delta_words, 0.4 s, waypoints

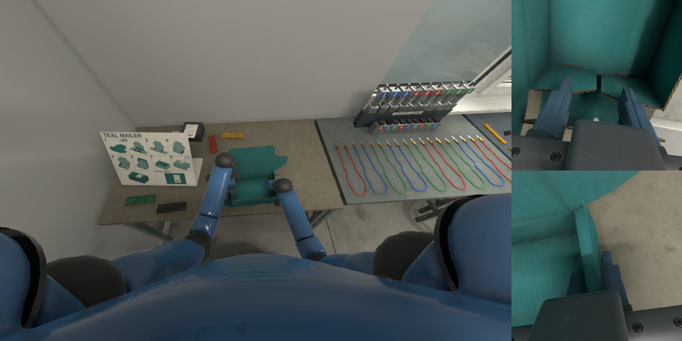R 103 831 441, -6 84 53, 99 0 10, 13. L -121 776 392, 0 100 1, 10 1 -100, 53. Base. Camera 858, 0 85 53, 100 0 0

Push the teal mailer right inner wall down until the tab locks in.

R down 6 near 2 tipnear 1 open 11 L left 1 down 10 near 2 tipnear 1 open 1 B500500500
